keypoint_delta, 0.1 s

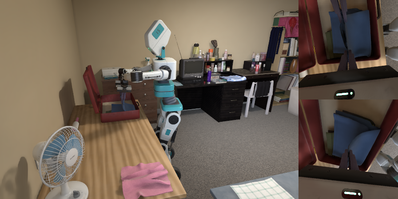R -296 610 1805, -5 96 -29, 97 12 23, 5. L -263 609 1671, -17 96 22, 97 12 22, 5. Base. Camera 783, -1 34 94, 100 2 0

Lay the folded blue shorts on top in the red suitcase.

R487511497505501502496499500 L486512497497499500507501502 B500500500
